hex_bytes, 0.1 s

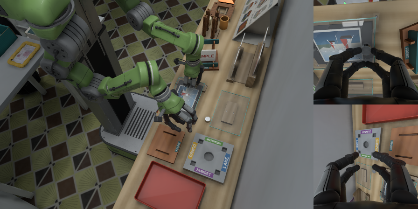R 18 796 366, 45 82 -35, -78 55 29, 32, tips 19 -24 147, 18 24 146, -18 24 147, -18 -24 146. L 73 936 651, 4 100 -3, 46 1 89, 19, tips 18 18 146, 18 -17 145, -18 -6 141, -18 6 141. Base. Camera 986, -10 86 50, 99 11 0

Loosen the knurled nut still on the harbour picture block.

800800800800800800BF88008008008008008008008008008008008008038347FC7C47FD547F81800800800800800800800800800800800800800800800
